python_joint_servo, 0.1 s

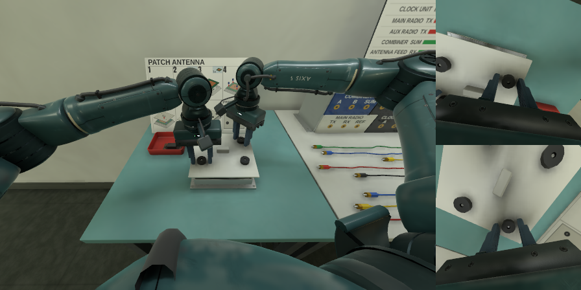R joints 108 47 -104 104 -78 87 120, 453 -206 878, 0 0 -100, 90 43 0, 38. L joints 93 5 -83 91 93 -97 -107, 400 -58 878, 0 0 -100, 23 97 0, 38. Torso joints 259. Base. Head -16 42. Camera 110 -23 1193, 71 -21 -67, -28 -96 0
right.servo_j([1.885, 0.815, -1.812, 1.812, -1.364, 1.515, 2.090])
right.gripper.move(0.038)
left.servo_j([1.615, 0.094, -1.457, 1.592, 1.618, -1.686, -1.866])
left.gripper.move(0.038)
torso.move(0.259)
base.move(0.000, 0.000, 0.000)
head.move(-0.283, 0.733)

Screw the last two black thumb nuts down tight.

right.servo_j([1.854, 0.820, -1.770, 1.814, -1.383, 1.538, 1.590])
left.servo_j([1.612, 0.093, -1.453, 1.593, 1.614, -1.690, -1.359])
head.move(-0.280, 0.733)
